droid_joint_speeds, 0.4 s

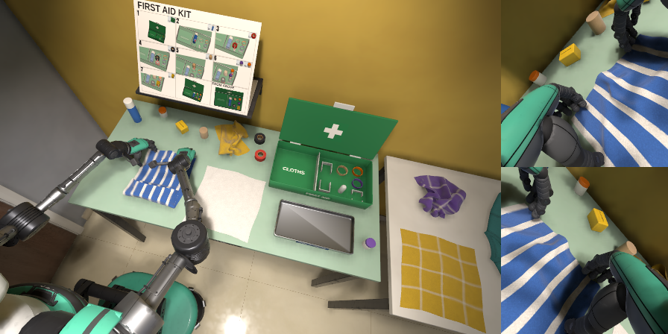R joints 81 21 -97 56 67 -37 29, 678 -89 24, 2 1 -100, 95 31 2, 75, tips 15 2 124, 21 92 126, 4 92 126, -13 92 122, -28 94 108. L joints 52 10 -35 60 26 -59 7, 670 87 26, 2 0 -100, -95 31 -2, 75, tips 15 -2 124, 21 -92 125, 4 -92 125, -13 -92 122, -27 -91 109. Torso joints 270. Base. Camera 195 -456 1019, 48 7 -87, 23 -97 5

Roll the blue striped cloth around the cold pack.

[-0.09, -0.08, 0.03, -0.20, 0.07, 0.08, -0.16, 0.22, 0.000, 0.000, 0.000, 0.000, 0.000, 0.000, 0.000, 0.000, 0.000, 0.000, 0.000, 0.000, 0.000, 0.000, 0.000, -0.02, -0.05, -0.01, -0.15, -0.02, 0.13, 0.00, 0.22, 0.000, 0.000, 0.000, 0.000, 0.000, 0.000, 0.000, 0.000, 0.000, 0.000, 0.000, 0.000, 0.000, 0.000, 0.000, 0.000, 0.000, 0.000, 0.000]
